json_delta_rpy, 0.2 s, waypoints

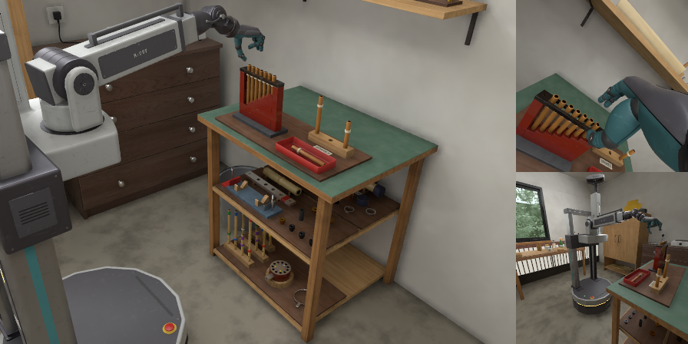R 741 69 319, 36 -1 -93, 93 -4 36, 56, tips 15 12 122, 23 84 123, 6 83 123, -9 31 78, -18 32 70. Base. Camera -367 -1175 828, 58 63 -52, 75 -67 4

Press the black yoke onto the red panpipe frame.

{"done": true}
